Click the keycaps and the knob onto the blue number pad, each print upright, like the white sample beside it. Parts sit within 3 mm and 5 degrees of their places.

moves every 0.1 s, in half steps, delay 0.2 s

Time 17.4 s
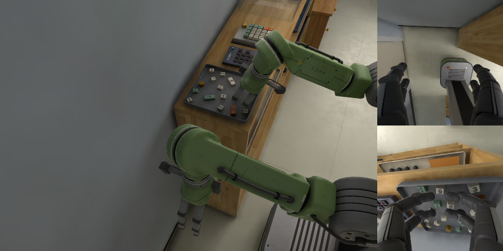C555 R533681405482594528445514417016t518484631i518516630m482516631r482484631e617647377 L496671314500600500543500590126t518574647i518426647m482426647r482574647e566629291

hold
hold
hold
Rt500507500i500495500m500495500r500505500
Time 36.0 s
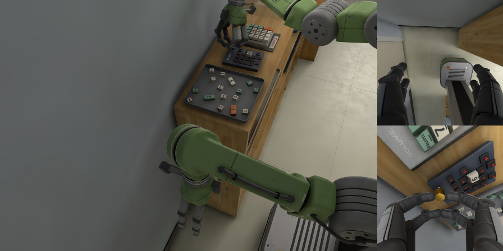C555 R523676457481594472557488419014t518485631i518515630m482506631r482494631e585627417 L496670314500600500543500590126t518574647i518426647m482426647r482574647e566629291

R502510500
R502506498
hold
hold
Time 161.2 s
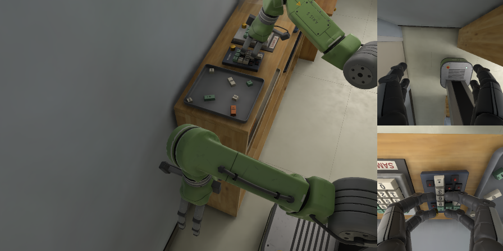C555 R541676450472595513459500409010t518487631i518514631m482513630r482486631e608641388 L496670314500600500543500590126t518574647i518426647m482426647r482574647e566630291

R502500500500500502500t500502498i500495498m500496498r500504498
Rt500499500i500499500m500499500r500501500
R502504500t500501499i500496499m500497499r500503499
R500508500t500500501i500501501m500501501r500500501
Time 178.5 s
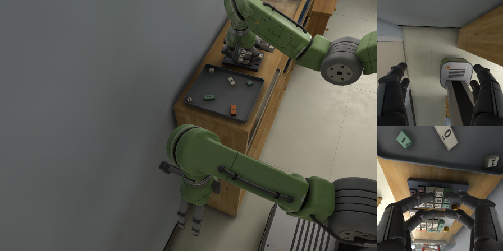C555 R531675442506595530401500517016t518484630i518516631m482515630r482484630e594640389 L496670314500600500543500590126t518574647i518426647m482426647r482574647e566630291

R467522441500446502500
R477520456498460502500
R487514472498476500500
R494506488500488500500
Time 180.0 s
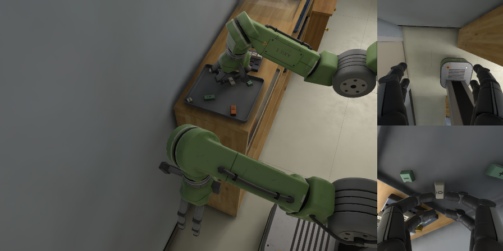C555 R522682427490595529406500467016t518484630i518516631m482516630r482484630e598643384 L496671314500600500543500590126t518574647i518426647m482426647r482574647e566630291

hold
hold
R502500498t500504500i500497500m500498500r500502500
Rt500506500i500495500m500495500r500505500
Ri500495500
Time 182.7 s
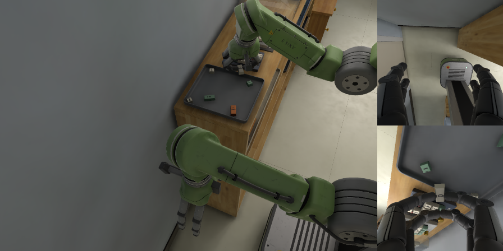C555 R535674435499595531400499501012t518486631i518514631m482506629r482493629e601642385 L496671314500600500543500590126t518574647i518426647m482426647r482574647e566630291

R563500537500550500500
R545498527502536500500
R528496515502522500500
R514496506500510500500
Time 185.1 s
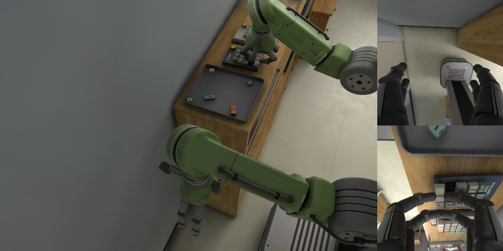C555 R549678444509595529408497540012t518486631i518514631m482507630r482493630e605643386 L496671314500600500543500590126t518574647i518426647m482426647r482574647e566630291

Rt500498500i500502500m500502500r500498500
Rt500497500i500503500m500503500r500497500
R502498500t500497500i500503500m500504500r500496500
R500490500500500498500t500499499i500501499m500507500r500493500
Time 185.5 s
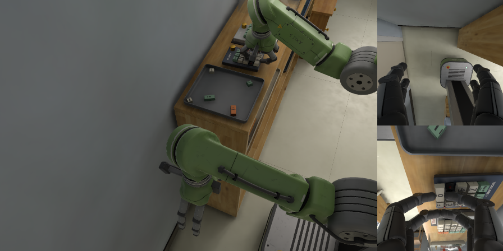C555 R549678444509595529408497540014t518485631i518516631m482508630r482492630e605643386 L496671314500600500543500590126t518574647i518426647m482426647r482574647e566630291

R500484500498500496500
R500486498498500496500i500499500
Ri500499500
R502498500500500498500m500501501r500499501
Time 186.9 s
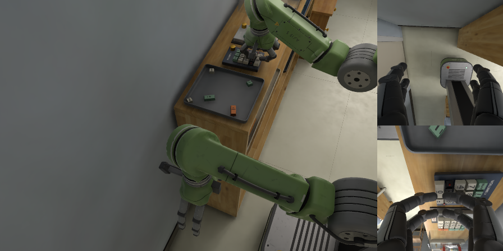C555 R549676444512595528408500540008t518488630i518512630m482511630r482488630e603641387 L496671314500600500543500590126t518574647i518426647m482426647r482574647e566630291

R502504500t500502498i500496498m500495498r500505498
R502508500t500501500i500499500m500499500r500501500
R504514500t500502500i500497499m500497499r500503499
R506520500t500500502i500502502m500503501r500498501
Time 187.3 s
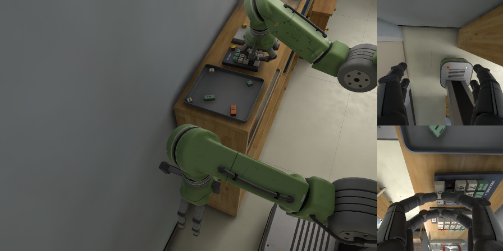C555 R549677444512595528408500540003t518489629i518508629m482508629r482492629e603642387 L496671314500600500543500590126t518574647i518426647m482426647r482574647e566630291

R506530500t500499503i500503503r500498501
R508538500i500505504
R508536500t500497506i500506506m500501501
R506534500t500496505i500504505m500499500r500501500
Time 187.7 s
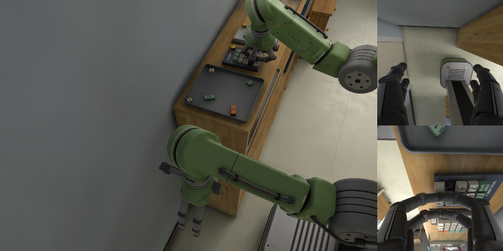C555 R549678444511595529408499540000t518492627i518506627m482509630r482491630e604642387 L496670313500600500543500590126t518574647i518426647m482426647r482574647e566630291

R504524500t500497504i500500503m500496498r500504498
R504512500t500499502i500497501m500493496r500507496
R502500498t500501502i500496501m500493496r500507496
R502486498
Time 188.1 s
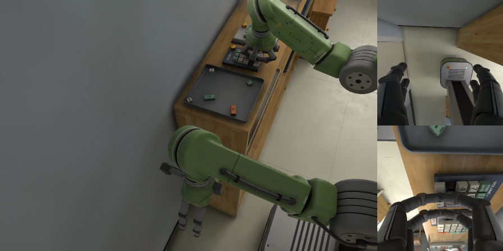C555 R550678444510596528408498540000t518493626i518507626m482509630r482492630e604642387 L496670313500600500543500590126t518574647i518426647m482426647r482574647e566630291

R502484498i500496500r500504498
R502484498t500498503i500504503m500504502r500496502
hold
Ri500504502m500503502
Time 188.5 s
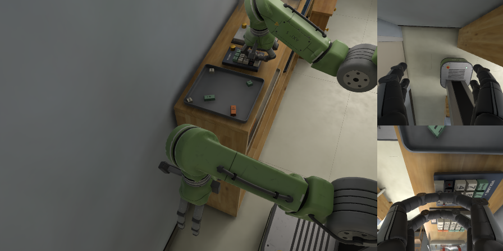C555 R549677444512595528408500540000t518492628i518505628m482506628r482494628e603642387 L495671314500600500543500590126t518574647i518426647m482426647r482574647e566630291

hold
hold
hold
R490498490500496500500t500497500i500503500m500502500r500497500
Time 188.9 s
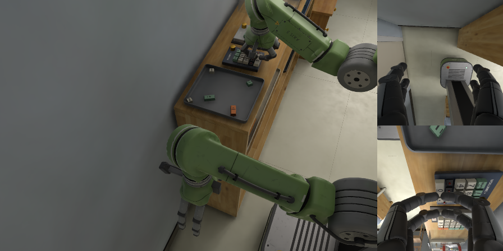C555 R549675444512595528408500540003t518491631i518509630m482510630r482491630e603641387 L496670314500600500543500590126t518574647i518426647m482426647r482574647e566630291

R476498478500492500500t500492500i500508500m500508500r500492500
R453498465500486500500t500487500i500513500m500513500r500487500
R437500451500480500500t500487500i500513500m500514500r500487500
R425500443500478500500
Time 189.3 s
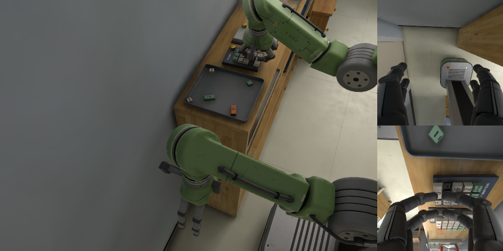C555 R547675442512595529407500537009t518487631i518512630m482512631r482488630e602641387 L496670314500600500543500590126t518574647i518426647m482426647r482574647e566630291

R421498442500478502500i500505500m500505500
R421498440500476502500
R421498438498476502500
R423498439498476502500
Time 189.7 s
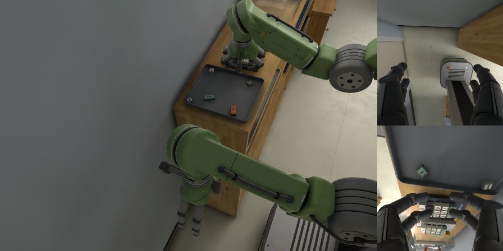C555 R532676432508595530403500523034t518474631i518525631m482525631r482475630e595640386 L496671314500600500543500590126t518574647i518426647m482426647r482574647e566630291

R423500441500476502500
R429510445500478500500
R437520451498482502500
R455520465498486502500
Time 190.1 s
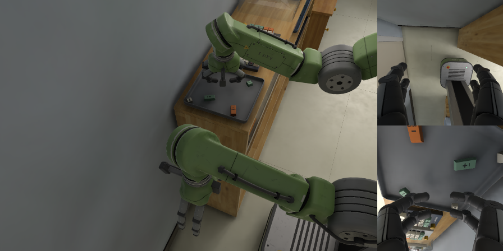C555 R515676419502595531400500506035t518474631i518526631m482526631r482475630e586638384 L496671314500600500543500590126t518574647i518426647m482426647r482574647e566630291

R474512481
R490506492500496502500
hold
hold
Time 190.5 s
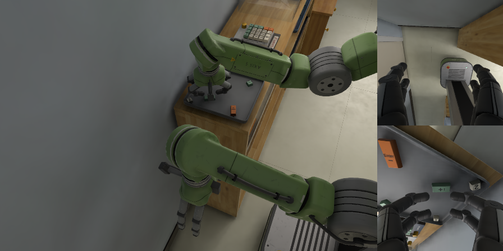C555 R503679411499595531400500496035t518474631i518526631m482526631r482475630e579637382 L495671314500600500543500590126t518574647i518426647m482426647r482574647e566630291

hold
hold
hold
hold
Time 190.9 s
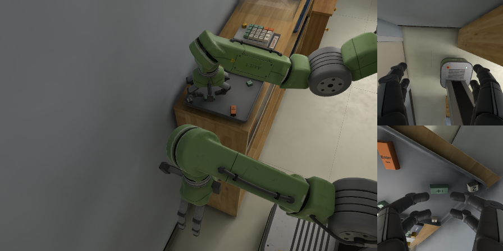C555 R503680411498595531400500495035t518474631i518526631m482526631r482475630e579637382 L496671314500600500543500590126t518574647i518426647m482426647r482574647e566630291

R504510500
R504520500
R504518500
R502508500
R502502500
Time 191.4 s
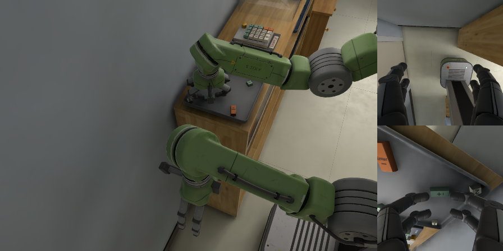C555 R504683411498595531400500495035t518474631i518526631m482526631r482475630e580638382 L496671314500600500543500590126t518574647i518426647m482426647r482574647e566630291

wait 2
Rt500504500i500497500m500497500r500502500
Rt500506500i500495500m500495500r500505500
R502498502i500495500m500495500
Rt500499500i500500499m500495500r500505501
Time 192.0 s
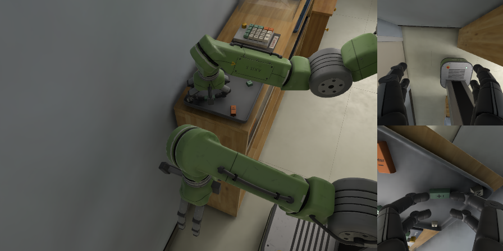C555 R504683411498595531400500495032t518476631i518524631m482525631r482476630e580638382 L496671314500600500543500590126t518574647i518426647m482426647r482574647e566630291

Ri500500499m500495500r500505500
R502500500t500500498i500497498m500499499r500501499
Rt500502498i500495498m500498498r500502498
Ri500495499
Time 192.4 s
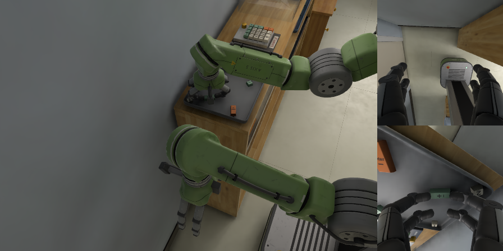C555 R504683411498595531400500495032t518476631i518524631m482519631r482481631e580638382 L496671314500600500543500590126t518574647i518426647m482426647r482574647e566630291

Rt500503499i500495499m500498499r500502499
hold
Rr500501500
R502494500
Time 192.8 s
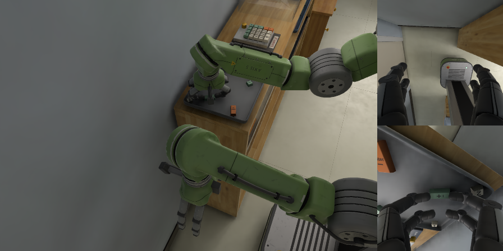C555 R504683411498595531400500495030t518476630i518523630m482517629r482483629e580638382 L496671314500600500543500590126t518574647i518426647m482426647r482574647e566630291

R502492500
hold
hold
R502498500
hold
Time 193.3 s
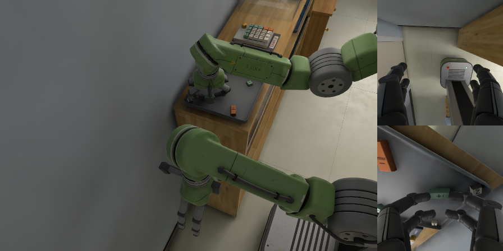C555 R504682411498595531400500495030t518476630i518523630m482517629r482484629e580638382 L496671314500600500543500590126t518574647i518426647m482426647r482574647e566630291

R502496500500498500500
R502490500500490500500
R500482498500478500500
R498472498500458500500
R494464498500444500500
R494470496500434498500
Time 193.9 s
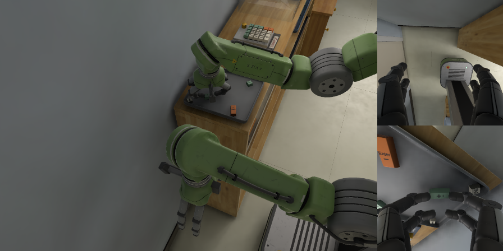C555 R503681411496595531401500487030t518476630i518523630m482517629r482484629e581638382 L496671314500600500543500590126t518574647i518426647m482426647r482574647e566630291

R494478498500430500500
R500488504500430500500
R510496514500430500500
R523498530500430500500
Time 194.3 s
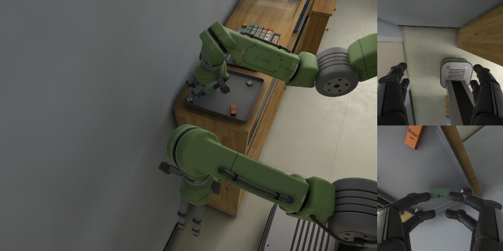C555 R501674410482595525420500440030t518476630i518523630m482517629r482484629e586639383 L496671314500600500543500590126t518574647i518426647m482426647r482574647e566630291

R535498543500430500500
R543498551500430500500
R547500553500428500500
R549500553502428500500
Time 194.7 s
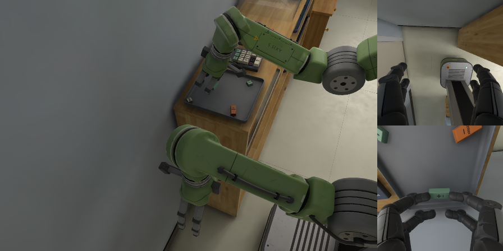C555 R506674417472595512460500408030t518476630i518523630m482517629r482484629e593640386 L496671314500600500543500590126t518574647i518426647m482426647r482574647e566630291

R551500553502430500500
R551498553502430498500
R551500553502428498500
R553500553500428500500
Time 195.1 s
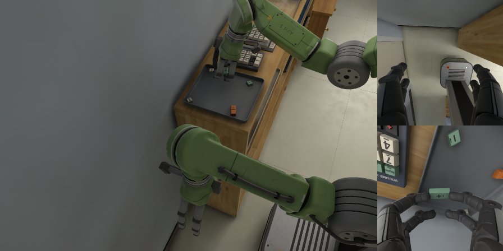C555 R515674426469595499504500400030t518476630i518523630m482517629r482484629e597640390 L496671314500600500543500590126t518574647i518426647m482426647r482574647e566630291

R555500553500430500500
R555498553502430500500
R555498553502428500500
R551498551502434500500
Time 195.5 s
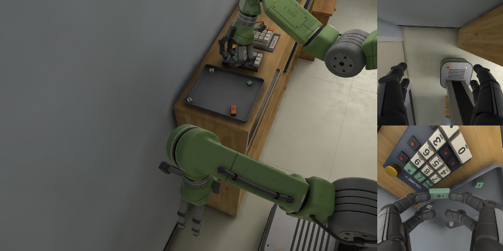C555 R527674439475595482558500419030t518476630i518523630m482517629r482484629e597635399 L496671314500600500543500590126t518574647i518426647m482426647r482574647e566630291

R545498545502442500500
R535496531502458500500
R522496518502474500500
R510496506502488498500
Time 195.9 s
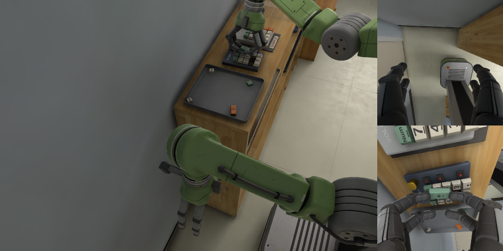C555 R536674448483595474586501449030t518476630i518523630m482517629r482484629e595629406 L496671314500600500543500590126t518574647i518426647m482426647r482574647e566630291

R504498502500494498500
R502498500500498500500
hold
hold
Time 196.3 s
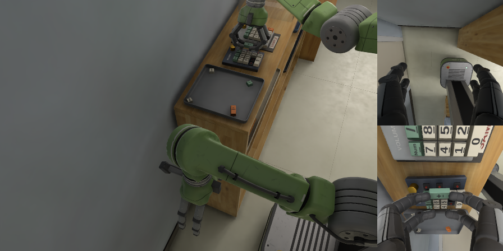C555 R539674450487595472592501460030t518476630i518523630m482517629r482484629e595626408 L496670314500600500543500590126t518574647i518426647m482426647r482574647e566630291

hold
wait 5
R500498496
hold
hold
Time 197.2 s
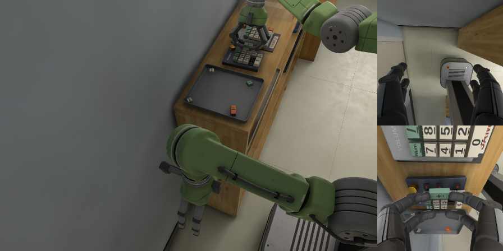C555 R539674451487595473592501460030t518476630i518523630m482517629r482484629e595626408 L496671314500600500543500590126t518574647i518426647m482426647r482574647e566630291

hold
R500508498
R500516496498500500500
R500520496
R502516498t500503500i500494498
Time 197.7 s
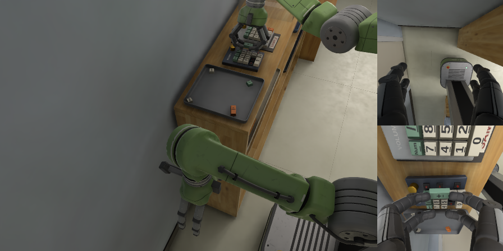C555 R539675450487595473592501460030t518476630i518523630m482517629r482484629e595627408 L496671314500600500543500590126t518574647i518426647m482426647r482574647e566630291

R502510498
R502504498
hold
hold
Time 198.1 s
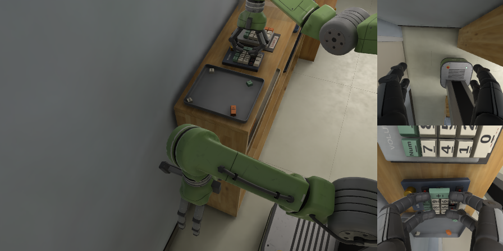C555 R539678450487595472592501460030t518476631i518522630m482517629r482484629e595628408 L496671314500600500543500590126t518574647i518426647m482426647r482574647e566630291

Rt500502499i500497499
Rt500500499i500500501
Rt500499500i500501500m500501500r500499500
Rt500498500i500502500m500502500r500498500
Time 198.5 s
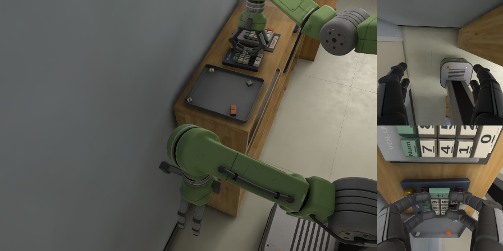C555 R539678450487595472592501460030t518476631i518523631m482517629r482484629e595628408 L496671314500600500543500590126t518574647i518426647m482426647r482574647e566630291

Rt500497500i500503499m500503500r500497500
Rt500497500i500503500m500504500r500496500
R500490498m500506501r500494501
R500482498500502498500t500501500i500500501r500494501
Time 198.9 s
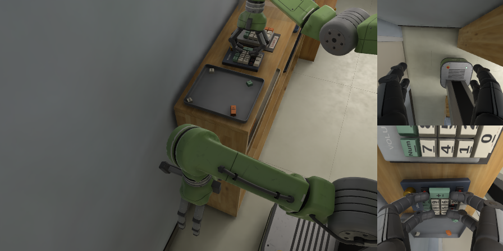C555 R539678450487595472592501460036t518473631i518525630m482519629r482481629e595628408 L496671314500600500543500590126t518574647i518426647m482426647r482574647e566630291

R502484498i500499500m500504501
R502492498i500499500
Rr500499501
Rm500501501
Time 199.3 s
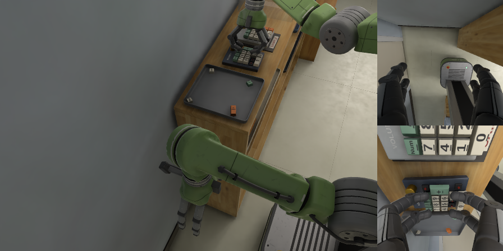C555 R539676450488595472591500459036t518474631i518526631m482524630r482476630e594627408 L496671314500600500543500590126t518574647i518426647m482426647r482574647e566630291

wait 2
Rt500506500i500495500m500495500r500505500
R500500498
Ri500495500m500495500r500505500
Rt500502500i500495500m500495500r500505500
Rt500502500i500495500m500495500r500505500
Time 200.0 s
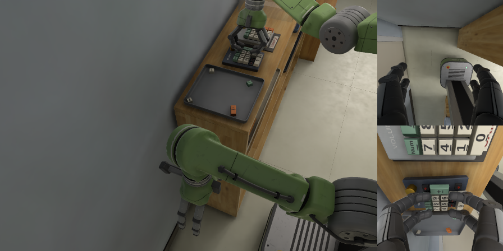C555 R539676450488595472591500459028t518478631i518522631m482522631r482478631e594627408 L496671314500600500543500590126t518574647i518426647m482426647r482574647e566630291

R502500498t500502500i500495500m500495500r500505500
Rt500503500i500495500m500495500r500505500
Rt500504500i500495500m500495500r500505500
R500498498t500504500i500495500m500495500r500505500
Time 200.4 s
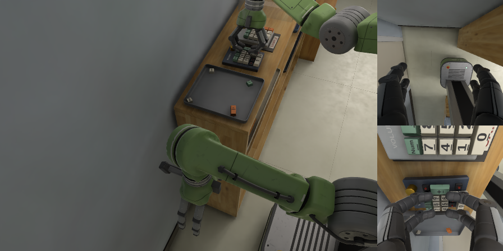C555 R539676450488595472591500459018t518482631i518516631m482516631r482484631e594627408 L496671314500600500543500590126t518574647i518426647m482426647r482574647e566630291

Rt500504500e502488498
R500500498500498502500t500504500
Rt500500499i500499499
R502502496500500500500t500502498i500495498m500495498r500504498
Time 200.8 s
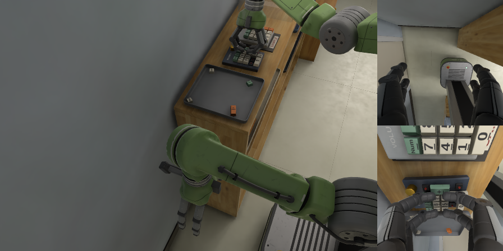C555 R538676450488595472591500459009t518486631i518511631m482511631r482489631e594627408 L496671314500600500543500590126t518574647i518426647m482426647r482574647e566630291

R502508496t500504497i500492496m500492496r500507496
R502514496i500492496m500492496r500508496
R502520494t500501502i500504502m500503502r500497502
R504528494i500507504m500504502
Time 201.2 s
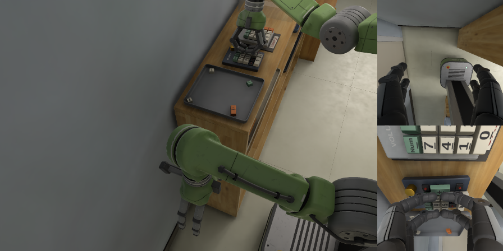C555 R538677449487595472591500459001t518489629i518507629m482507629r482493629e594627407 L496670314500600500543500590126t518574647i518426647m482426647r482574647e566630291

R504534492i500509506
R506536490t500497505i500509506
R506534490t500496507
R506524492t500496506i500507507
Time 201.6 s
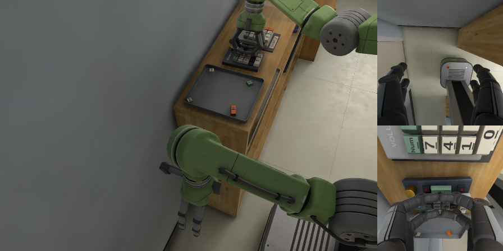C555 R538678450486596474591502460000t518493626i518506625m482509631r482490631e594628407 L496670313500600500543500590126t518574647i518426647m482426647r482574647e566630291

R506512494t500497504i500504504m500497498r500503498
R506500496t500499503i500500503m500494497r500506497
R506488498t500501501i500497500m500492495r500508495
R504484498m500495497r500506497
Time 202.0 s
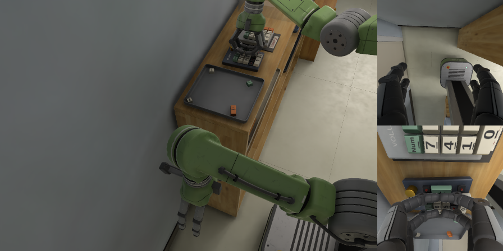C555 R538678450487596474591501460000t518493627i518506626m482509630r482490631e594628407 L496671313500600500543500590126t518574647i518426647m482426647r482574647e566630291

R502484498t500498502i500504503m500504502r500496502
Rr500496502
hold
hold
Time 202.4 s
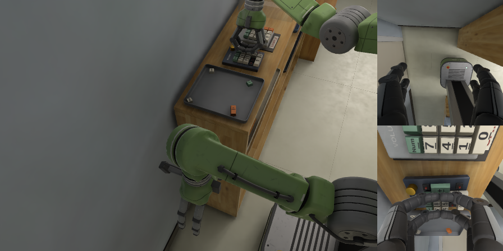C555 R538676450487595472591500459000t518492629i518506628m482507629r482493629e594626408 L496671314500600500543500590126t518574647i518426647m482426647r482574647e566630291

hold
R498498486500498500500t500494500i500505500m500506500r500495500
R493498468500496500500i500506500r500494500
R487498442500492500500t500495500m500505500
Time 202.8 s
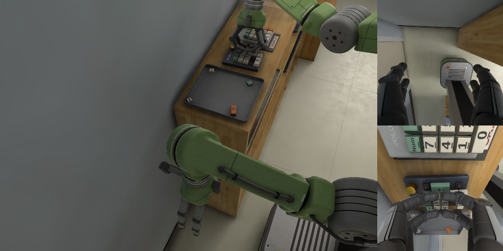C555 R538676449487595472591500459004t518490630i518510631m482510630r482490630e594626408 L496670314500600500543500590126t518574647i518426647m482426647r482574647e566630291

R480498420500488500500
R476498408500486500500
R476498404500486500500
R476498404498484500500
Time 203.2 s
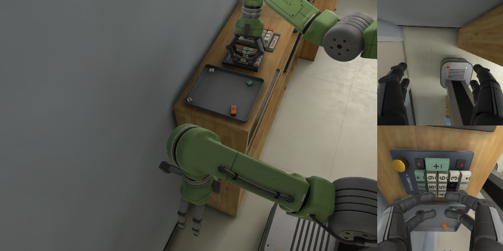C555 R535676436490595471594500466015t518484630i518516631m482516630r482484630e595628402 L496670314500600500543500590126t518574647i518426647m482426647r482574647e566630291

R476500404498484500500
R476500406498486502500
R476500404498486502500
R476498406498486500500e499500472 Le498502500
